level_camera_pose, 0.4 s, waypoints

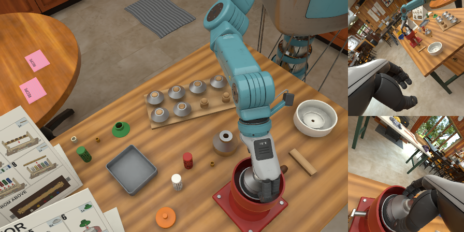R 141 613 239, 0 100 0, 13 0 -99, 59, tips 15 9 124, 24 83 125, 7 84 125. L 807 451 535, 0 100 0, 77 0 64, 28, tips 15 -26 124, 24 -68 125, 6 -68 125. Base. Camera 788, -8 82 57, 100 10 0
R535653310500600500513500401059t500500500i500500500m500500500 L702613384500600500577500564028t500500500i500500500m500500500 B500500500

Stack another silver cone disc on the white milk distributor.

R535656310500600500513500401060t500499500i500501500m500501500
